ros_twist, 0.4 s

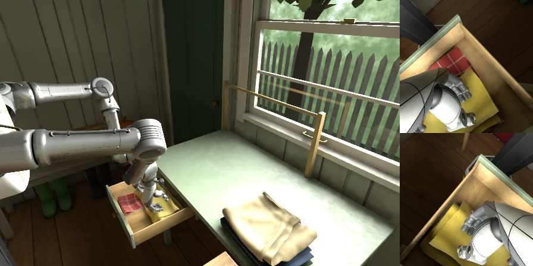R 577 -70 764, 64 2 -77, -77 -2 -64, 29, tips 15 28 134, 25 73 135, 6 74 135, -12 74 132. L 579 101 765, 65 -2 -76, 76 -3 65, 30, tips 15 -27 134, 25 -74 136, 6 -74 135, -11 -75 131. Base. Camera 264 -901 1598, 48 75 -46, 83 -55 -2

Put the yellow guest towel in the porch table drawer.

right_twist: {linear: {x: 0.007, y: 0.001, z: -0.005}, angular: {x: 0.00, y: 0.00, z: 0.00}}
right_gripper: {position: 0.029}
right_thumb: {thumb_x: 0.000, thumb_y: 0.000, thumb_z: 0.000}
right_index: {index_x: 0.000, index_y: 0.000, index_z: 0.000}
right_middle: {middle_x: 0.000, middle_y: 0.000, middle_z: 0.000}
right_ring: {ring_x: 0.000, ring_y: 0.000, ring_z: 0.000}
left_twist: {linear: {x: 0.007, y: 0.000, z: -0.005}, angular: {x: 0.00, y: 0.00, z: 0.00}}
left_gripper: {position: 0.030}
left_thumb: {thumb_x: 0.000, thumb_y: 0.000, thumb_z: 0.000}
left_index: {index_x: 0.000, index_y: 0.000, index_z: 0.000}
left_middle: {middle_x: 0.000, middle_y: 0.000, middle_z: 0.000}
left_ring: {ring_x: 0.000, ring_y: 0.000, ring_z: 0.000}
cmd_vel: {linear: {x: 0.000, y: 0.000}, angular: {z: 0.000}}
